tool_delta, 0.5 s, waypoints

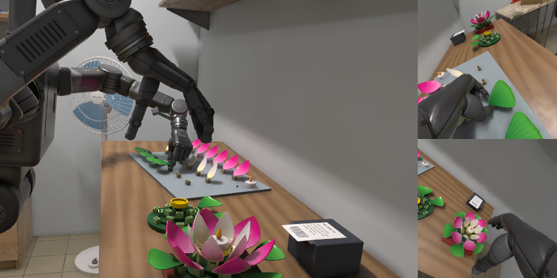R -59 123 612, 0 100 0, 97 0 25, 96, tips 15 -12 123, 21 106 124, 4 106 125, -13 107 122, -28 104 102. L -114 390 1360, -23 97 -12, -45 0 89, 1, tips 16 -34 123, 16 -56 124, 7 -44 63, -10 -42 57, -21 -41 52. Base. Camera 425, 1 21 98, 100 -6 0

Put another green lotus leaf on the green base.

R500500500 L502500490500500500499t500490497i502509497m500499499r500499499l500499499 B500500500
